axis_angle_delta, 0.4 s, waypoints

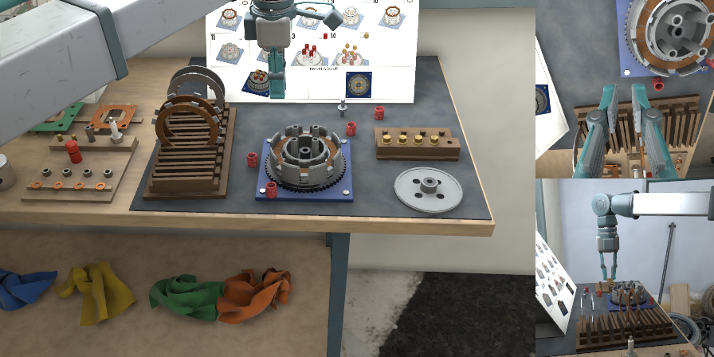R 735 -457 125, -2 -1 -100, -100 1 2, 15. Base. Camera -12 -528 581, 74 10 -66, 9 -99 -5

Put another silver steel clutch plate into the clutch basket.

position: 6.0 14.8 1.7; rotation: 0.94 -0.08 0.32 12.0
base: 0.0 0.0 0.0
